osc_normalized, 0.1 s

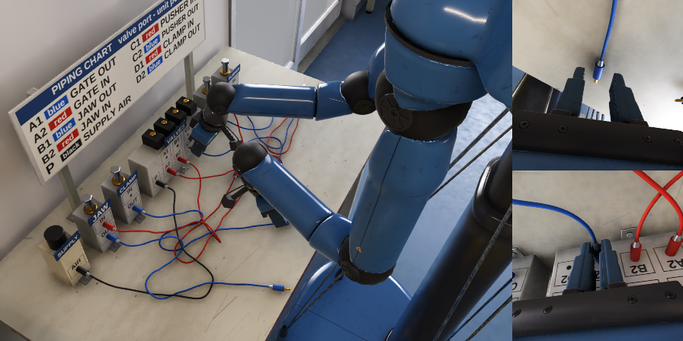R 590 -14 51, 34 0 -94, -1 100 0, 12. L 307 65 44, -27 -21 -94, 61 -79 0, 34. Base. Camera 42 733 1030, 29 -59 -76, -87 -49 4

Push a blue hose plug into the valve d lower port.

[0.024, 0.001, 0.006, 0.001, -0.009, 0.000, 0.85, -0.006, -0.011, -0.032, 0.000, 0.000, 0.000, 0.27, -0.002, 0.000, 0.000]
